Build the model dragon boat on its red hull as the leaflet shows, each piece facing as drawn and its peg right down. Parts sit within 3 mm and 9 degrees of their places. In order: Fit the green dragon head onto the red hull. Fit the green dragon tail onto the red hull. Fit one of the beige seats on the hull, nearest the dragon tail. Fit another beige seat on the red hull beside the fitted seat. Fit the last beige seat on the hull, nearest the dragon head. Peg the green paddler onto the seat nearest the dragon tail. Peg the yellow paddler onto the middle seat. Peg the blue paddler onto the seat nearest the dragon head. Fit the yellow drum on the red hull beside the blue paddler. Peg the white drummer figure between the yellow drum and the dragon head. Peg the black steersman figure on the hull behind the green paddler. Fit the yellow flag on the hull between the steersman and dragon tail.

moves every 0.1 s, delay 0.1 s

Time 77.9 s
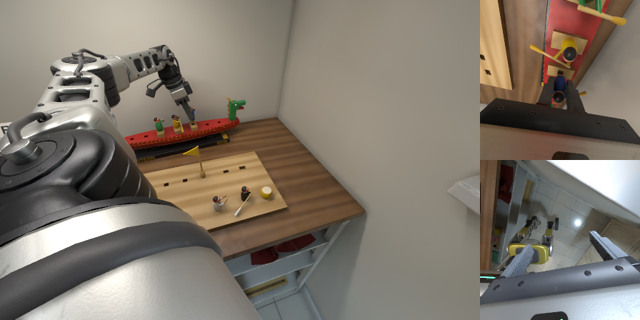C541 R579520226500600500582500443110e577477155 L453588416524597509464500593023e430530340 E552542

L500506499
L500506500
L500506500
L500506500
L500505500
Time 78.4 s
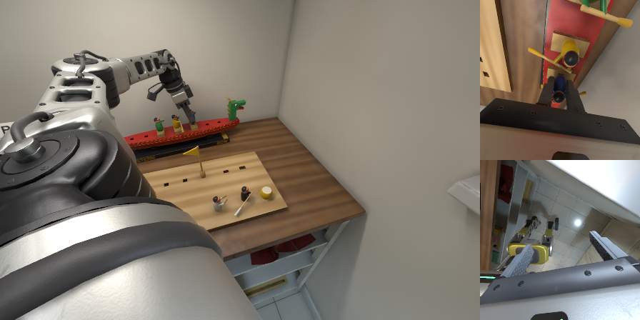C541 R579520226500600500582500443110e577477155 L453591416524597509464500593023e430530340 E552542

L500505500
L500505500
L500503500
hold
hold
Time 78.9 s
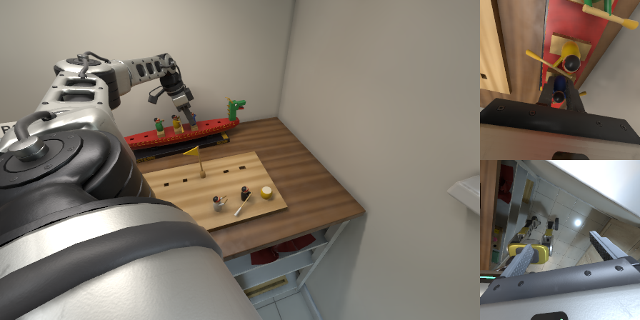C541 R579520226500600500582500443110e577477155 L453593416524597509464500593023e430530340 E552542

L500501500500500500515
hold
L500501500
hold
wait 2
L498491499
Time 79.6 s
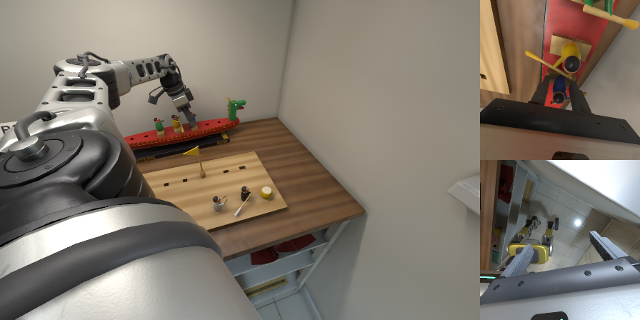C541 R579520226500600500582500443110e577477155 L453594416524597509464500593038e430530340 E552542

L497481499
L502472499500501501500
L512467499501502502500
L526476491502506504500
L538490479502510507500
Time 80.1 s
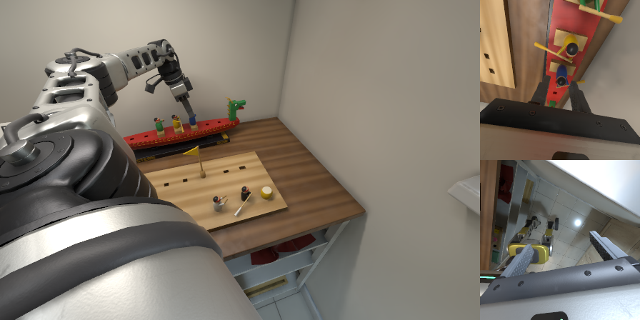C541 R579520226500600500582500443110e577477155 L455582415523597510465499594038e429529339 E552542

L539501469502511508500
L535507462502511508520
L533510459502512508500
L533511459501512507500
L533510459500512507500
